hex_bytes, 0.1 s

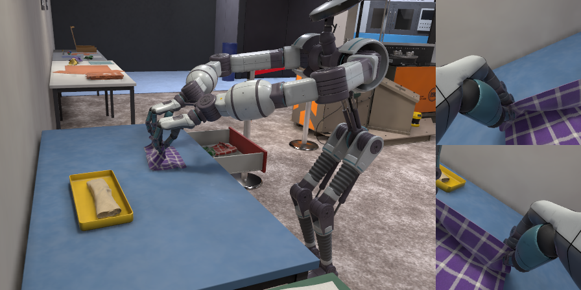R -260 500 1577, -30 95 -12, -88 -32 -35, 0, tips 18 51 153, 31 61 154, 5 62 155. L -205 497 1392, -37 93 8, 88 31 36, 0, tips 20 -49 154, 31 -62 155, 7 -61 154. Base. Camera 1433, 1 33 94, 100 -4 0

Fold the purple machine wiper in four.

80B7B78167AE808800FFF8008008008008008008008008007F085180F85280381FFFF800800800800800800800800800800800800
